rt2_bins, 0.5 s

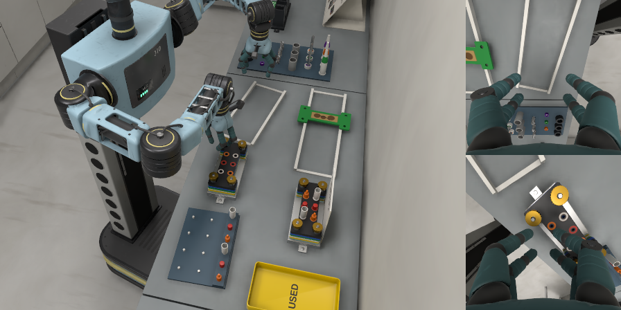R 323 38 113, 1 0 -100, 91 -41 0, 28, tips 18 -23 131, 19 22 131, -19 18 130, -19 -18 130. L 295 356 170, 0 0 -100, -96 -27 0, 67, tips 19 41 131, 19 -41 131, -19 -41 131, -19 41 131. Base. Camera 799 -768 1115, -31 58 -75, 88 47 1

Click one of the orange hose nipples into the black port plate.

0 167 48 126 130 128 118 203 128 130 128 128 129 129 128 130 129 128 126 129 128 128 128 128 128 128 101 128 128 128 128 128 128 128 128 128 128 128 128 128 128 128
